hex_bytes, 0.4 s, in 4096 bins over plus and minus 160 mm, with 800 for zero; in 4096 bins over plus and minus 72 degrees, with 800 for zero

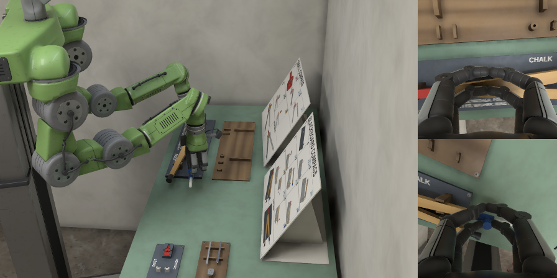R -78 971 1458, -2 100 0, 29 1 -96, 0, tips 18 -7 143, 18 3 142, -18 14 146, -18 -16 146. L -71 991 1752, 30 95 -7, -21 -1 -98, 0, tips 18 8 130, 18 -5 130, -18 -6 129, -18 7 129. Base. Camera 1035, -2 51 86, 100 4 0

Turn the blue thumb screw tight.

800800800800800800E938007738388008BA8558008B9862800740862800800800800800800FFF800800800800800800800800800800800800800800800
